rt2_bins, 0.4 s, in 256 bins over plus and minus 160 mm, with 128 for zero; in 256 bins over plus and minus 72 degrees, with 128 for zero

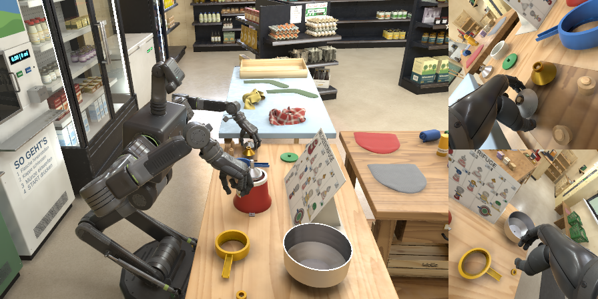R 458 -360 302, 0 0 -100, 99 17 0, 26, tips 15 26 124, 24 67 126, 6 67 125, -10 40 66, -21 39 60. L 336 464 26, 2 -1 -100, -94 34 -2, 72, tips 15 -3 124, 24 -90 125, 7 -90 125, -10 -41 66, -22 -39 60. Base. Camera 678 -1235 922, -24 85 -47, 97 25 -4

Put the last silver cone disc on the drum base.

0 128 128 128 128 128 128 186 128 128 128 128 128 128 128 128 128 128 128 128 128 128 128 127 128 125 128 128 128 120 128 127 128 127 130 128 128 129 128 128 128 128 128 128 128 128 128 128
